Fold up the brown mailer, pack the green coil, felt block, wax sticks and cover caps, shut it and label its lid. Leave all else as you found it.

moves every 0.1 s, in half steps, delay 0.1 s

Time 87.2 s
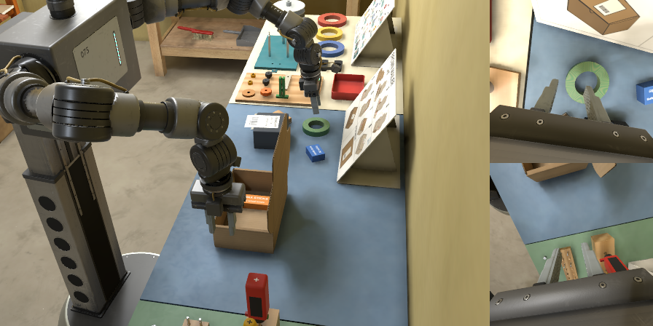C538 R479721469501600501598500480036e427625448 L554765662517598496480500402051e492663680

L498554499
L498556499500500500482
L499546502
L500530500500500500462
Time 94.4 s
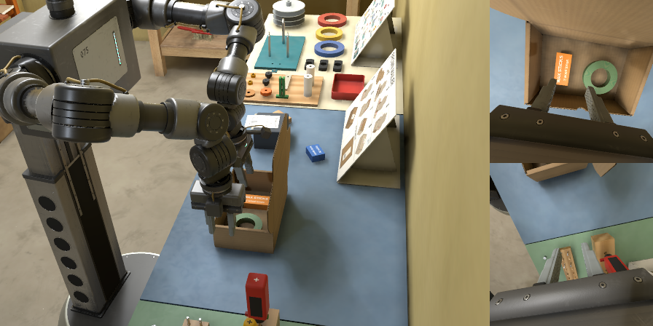C538 R479722469501600501598500480036e427625448 L492749552517598494470500404059e496654605

L510506654502520501500
L511504647501520503500e515492651
L515502647501520503500e504492658
L520502647500522500500e491492663
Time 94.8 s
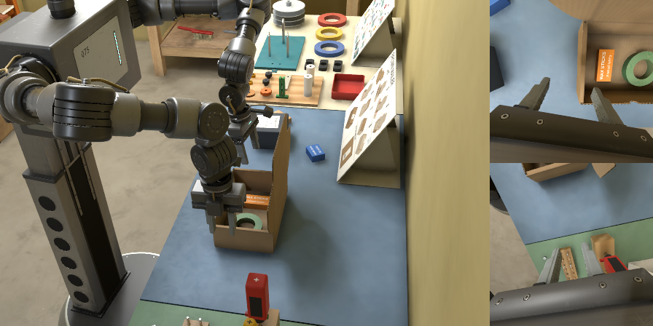C538 R479721469501600501598500480036e427625448 L495749581516598492458500409073e502653633

L524502646500522500500
L531500645500520500500
L534498642499520502500
L537498641500520500500
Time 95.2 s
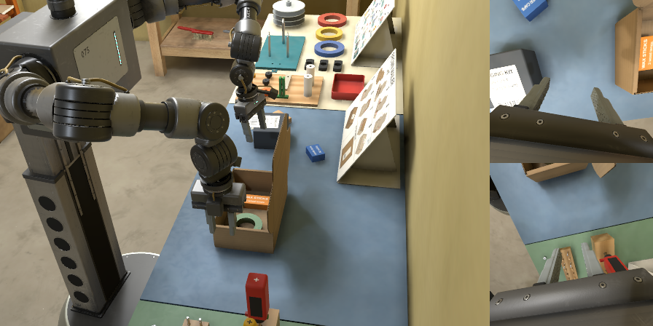C538 R479721469501600501598500480036e427625448 L501750613515598490444499417073e495652673

L542498639500520500500e430492633
L546498640502520501500
L549496637502520501500
L547496638500520500500
